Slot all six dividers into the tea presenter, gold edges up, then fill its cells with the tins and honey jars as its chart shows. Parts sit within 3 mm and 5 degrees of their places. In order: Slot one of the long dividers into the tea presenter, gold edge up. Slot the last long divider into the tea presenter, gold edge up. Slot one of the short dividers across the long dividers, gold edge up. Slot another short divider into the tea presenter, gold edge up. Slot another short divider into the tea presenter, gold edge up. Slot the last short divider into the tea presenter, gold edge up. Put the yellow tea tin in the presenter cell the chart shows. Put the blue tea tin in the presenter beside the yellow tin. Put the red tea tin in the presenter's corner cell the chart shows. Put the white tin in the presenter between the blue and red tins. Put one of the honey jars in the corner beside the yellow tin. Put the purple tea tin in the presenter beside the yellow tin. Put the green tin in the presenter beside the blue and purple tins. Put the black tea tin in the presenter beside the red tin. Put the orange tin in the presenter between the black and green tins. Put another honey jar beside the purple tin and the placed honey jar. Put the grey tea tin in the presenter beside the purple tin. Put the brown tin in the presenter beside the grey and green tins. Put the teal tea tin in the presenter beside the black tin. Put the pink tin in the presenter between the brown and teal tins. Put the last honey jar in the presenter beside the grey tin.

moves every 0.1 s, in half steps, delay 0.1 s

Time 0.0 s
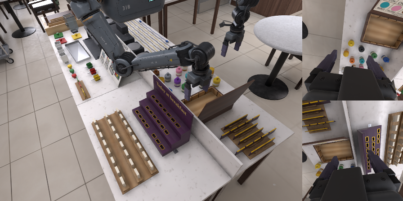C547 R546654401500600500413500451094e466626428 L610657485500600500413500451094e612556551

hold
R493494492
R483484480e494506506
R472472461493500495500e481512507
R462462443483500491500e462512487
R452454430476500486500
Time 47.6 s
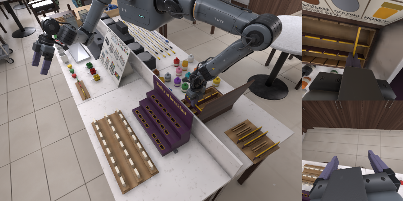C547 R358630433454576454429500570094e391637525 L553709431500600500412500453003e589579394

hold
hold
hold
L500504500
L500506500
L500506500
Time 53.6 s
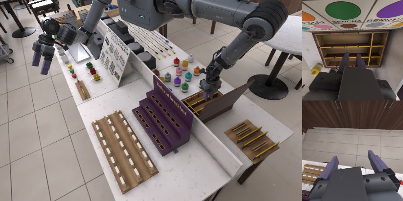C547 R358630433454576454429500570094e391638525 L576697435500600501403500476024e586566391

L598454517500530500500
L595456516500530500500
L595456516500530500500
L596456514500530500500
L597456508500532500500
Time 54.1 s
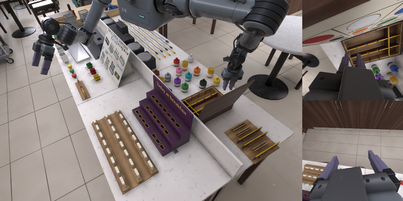C547 R358630433455576454429500570094e391638525 L605683441500600501400500507024e585563390

L597460499500532500500
L598474485500532500500
L596490470499534498500
L589516458499536498500
L578538447498534501500
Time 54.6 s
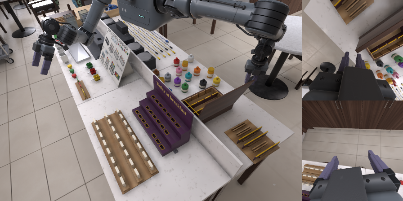C547 R358630433455576454429500570094e391638525 L629676438500600501406500535024e587566392

L557552434498532501500
L531556422499532498500
L500556412499532498500
L478554411499530498500
L463552413499528498500
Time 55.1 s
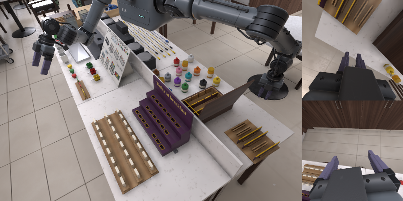C547 R358630433454576454429500570094e391638525 L642689419499600500422499563024e591571396

L454552418500528500500
L452552417500528500500
L452552422502528499500
L455552427502526499500
L460550435499524498500
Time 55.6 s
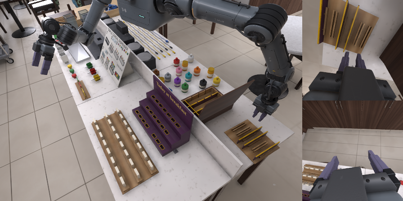C547 R358630433454576454429500571094e391637525 L630704396499600500442499582024e589571393

L470542453499518498500
L482534473500510500500
L493518488
L498506497
hold
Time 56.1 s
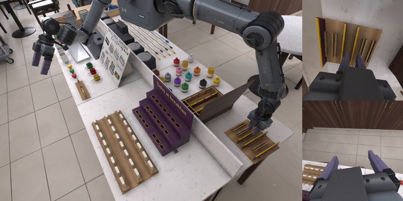C547 R358630433454576454429500570094e391638525 L623714385500600500454499589024e590576395

hold
L501510502
L501522502
L498530501
L497532499
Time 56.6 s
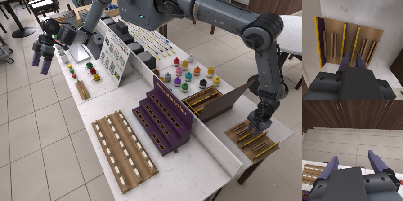C547 R358630433454576454429500570094e391638525 L623717385500600500454500589024e591580396

L500526500
L499518503500502500500
hold
L499502498
hold
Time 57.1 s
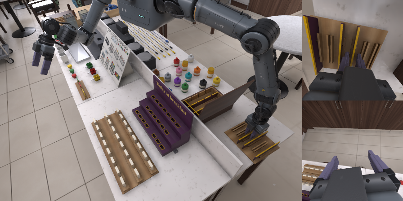C547 R358630433454576454429500570094e391638525 L623722385500600500455499589024e591584398

hold
L501500502500500500476
hold
hold
hold
hold
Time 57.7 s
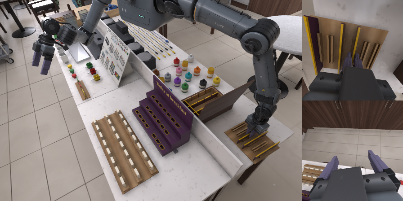C547 R358630433454576454429500570094e391638525 L623722385500600500455500589003e591584398

hold
L500496500
L500480500
L502460503500498500500
L511438515500494500500
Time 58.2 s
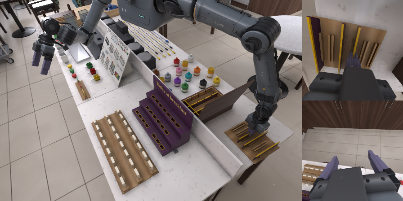C547 R358630433454576454429500570094e391638525 L623718385500600500454500589003e591580396

L521426532500486500500
L532432555500478500500
L542444575500472500500
L550460589501468502500
L552474593501466502500
